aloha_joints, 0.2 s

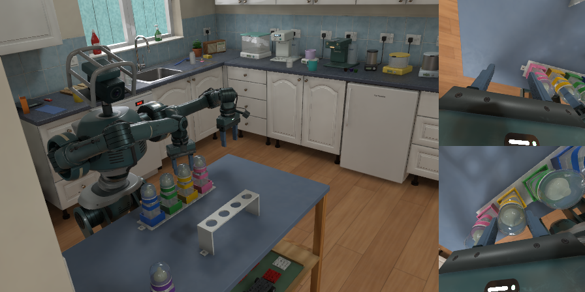R joints 115 -11 -97 95 -66 77 123, 284 141 145, 1 0 -100, -37 -93 0, 58. L joints 112 80 -89 117 104 -109 -139, 350 370 208, 0 1 -100, 3 -100 -1, 70. Torso joints 374. Base. Camera 1288 -745 867, -61 67 -42, 76 65 -6
[1.952, 1.399, -1.550, 2.037, 1.810, -1.896, -2.432, 0.64, 2.007, -0.192, -1.697, 1.654, -1.156, 1.342, 2.151, 0.53, 0.374, 0.000, 0.000, 0.000]

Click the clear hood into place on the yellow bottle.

[1.952, 1.398, -1.550, 2.036, 1.811, -1.896, -2.432, 0.64, 2.030, -0.194, -1.722, 1.659, -1.133, 1.313, 2.351, 0.52, 0.374, 0.000, 0.000, 0.000]
